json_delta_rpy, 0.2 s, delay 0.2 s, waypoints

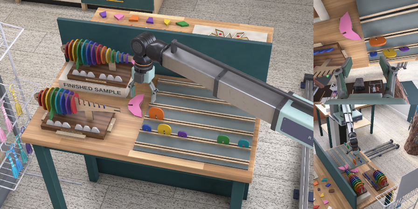R 837 -291 127, 3 16 -99, -99 15 0, 73. Base. Camera 412 955 1384, 20 -68 -70, -97 -25 -4

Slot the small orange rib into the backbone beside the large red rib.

{"arm": {"position": {"x": -44.5, "y": -11.5, "z": -26.0}, "rotation": {"roll": -0.2, "pitch": 0.4, "yaw": 8.7}}, "base": {"forward": -0.1, "left": 0.0, "turn_left": 0.0}}
